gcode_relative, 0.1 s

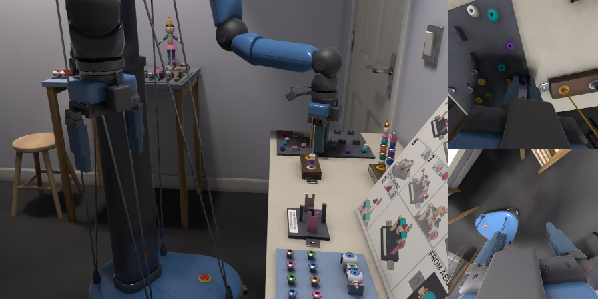R 373 -410 168, 0 0 -100, 0 -100 0, 94. L 477 184 26, 0 0 -100, 10 -100 0, 21. Base. Camera 887 -777 403, -57 74 -36, 80 61 -1

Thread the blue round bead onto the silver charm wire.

T2 G91 G1 X0.8 Y-0.1 Z-0.8
